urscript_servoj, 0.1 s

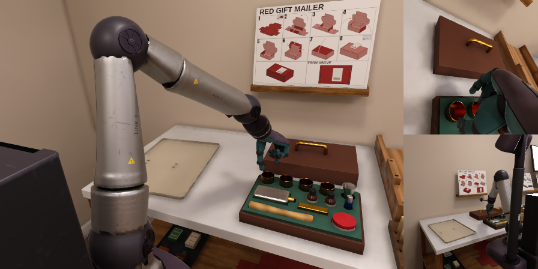R joints -13 20 -38 107 14 21 1, 537 -172 104, 0 0 -100, 86 -52 0, 32, tips 15 14 124, 15 80 126, 7 43 74, -10 40 66, -22 39 60. Torso joints 569. Base. Camera -203 -313 521, 82 42 -39, 42 -90 -7
servoj([-0.2245, 0.3429, -0.6622, 1.8590, 0.2400, 0.3752, 0.0116])
rq_move(169)
set_thumb([0.015, 0.014, 0.124])
set_index([0.015, 0.080, 0.126])
set_middle([0.007, 0.043, 0.074])
set_ring([-0.010, 0.040, 0.066])
set_little([-0.022, 0.039, 0.060])
set_torso([0.569])
set_base([0.000, 0.000, 0.0000])

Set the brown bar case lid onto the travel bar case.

servoj([-0.2077, 0.3604, -0.6713, 1.7509, 0.2457, 0.4708, 0.0045])
set_little([-0.021, 0.039, 0.060])
set_base([0.000, 0.000, 0.0004])
